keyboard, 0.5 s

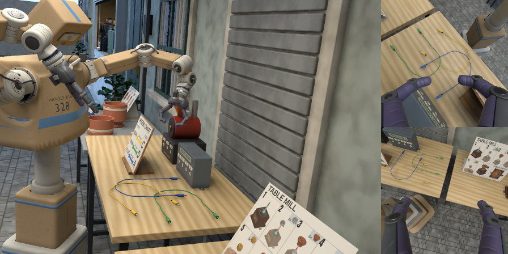R -294 243 1168, 54 80 26, 51 -7 -86, 126, tips 0 -74 146, 0 74 147. L -55 412 1707, -25 86 -45, -95 -12 29, 45, tips 0 31 130, 0 -31 131. Base. Camera 710, 2 23 97, 100 -9 0

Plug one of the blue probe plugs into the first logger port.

R> d1 r1 w4 L> d1 f1 w3 x1
